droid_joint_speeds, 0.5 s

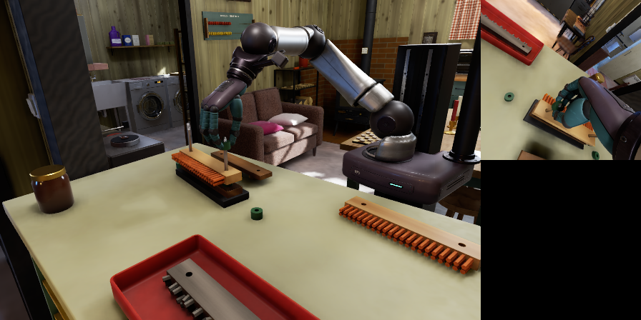R joints 74 50 96 95 -66 57 28, 568 -102 1094, 0 0 -100, 100 0 0, 17, tips 16 31 124, 22 64 125, 4 62 125, -12 59 122, -28 60 110. Torso joints 655. Base. Camera 916 449 1294, -54 -77 -35, -81 59 -4

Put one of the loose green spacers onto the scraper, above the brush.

[-0.01, 0.06, -0.15, 0.15, -0.15, -0.18, 0.12, 0.98, 0.000, 0.000, 0.000, 0.000, 0.000, 0.000, 0.000, 0.000, 0.000, 0.000, 0.000, 0.000, 0.000, 0.000, 0.000, 0.001, 0.000, 0.000, 0.000]
